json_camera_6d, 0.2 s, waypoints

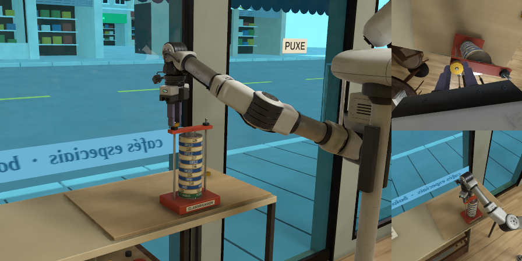R -70 -30 1371, -1 98 22, 48 -19 86, 29. Base. Camera 583, 1 -98 -21
{"arm": {"position": [-0.070, -0.030, 1.371], "rotation": [-0.879, -0.118, 0.463, 0.477, -0.187, 0.859], "gripper": 0.029}, "base": [0.000, 0.000, 0.000]}

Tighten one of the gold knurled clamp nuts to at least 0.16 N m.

{"arm": {"position": [-0.070, -0.030, 1.371], "rotation": [-0.879, -0.117, 0.462, 0.477, -0.187, 0.859], "gripper": 0.044}, "base": [0.000, 0.000, 0.000]}
